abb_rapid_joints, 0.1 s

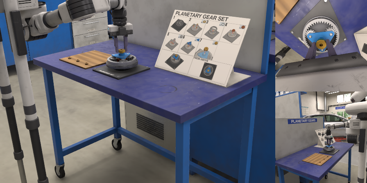R joints 84 108 -86 124 -73 83 147, 607 -136 104, 0 -1 -100, 96 -30 0, 33. Torso joints 585. Base. Camera -322 -1540 549, 54 75 -37, 80 -60 -4
MoveAbsJ [84.4,108.2,-85.9,124.1,-72.9,83.4,146.6], vmax, fine, tool0;
g_MoveTo 32.8;
Set_torso [584.8];
Set_base [0.0,0.0,0.0];

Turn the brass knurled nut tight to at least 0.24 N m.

MoveAbsJ [84.4,108.5,-86.1,124.1,-72.7,83.1,148.9], vmax, fine, tool0;
g_MoveTo 0.0;
Set_base [0.0,-0.1,0.0];
